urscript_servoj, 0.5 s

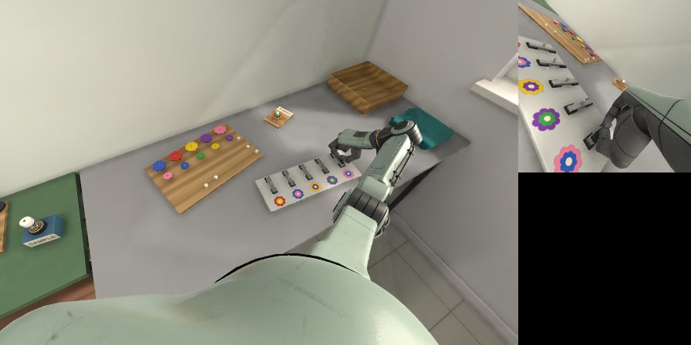R joints 15 50 44 45 -91 -87, 767 -20 30, 6 13 -99, 28 95 14, 0, tips 23 46 128, 25 65 130, 8 53 76, -13 51 67. Torso joints 570. Base. Head 24 54. Camera 97 29 741, 54 24 -81, 41 -91 0
servoj([0.2554, 0.8709, 0.7757, 0.7850, -1.5808, -1.5100])
rq_move(255)
set_thumb([0.023, 0.046, 0.128])
set_index([0.025, 0.065, 0.130])
set_middle([0.008, 0.053, 0.076])
set_ring([-0.013, 0.051, 0.067])
set_torso([0.570])
set_base([0.000, 0.000, 0.0000])
set_head([0.4200, 0.9438])

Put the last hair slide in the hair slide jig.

servoj([0.2503, 0.8772, 0.7553, 0.7607, -1.5762, -1.5112])
set_thumb([0.023, 0.051, 0.126])
set_index([0.026, 0.060, 0.127])
set_middle([0.008, 0.054, 0.075])
set_ring([-0.013, 0.051, 0.068])
set_base([0.000, 0.000, 0.0001])
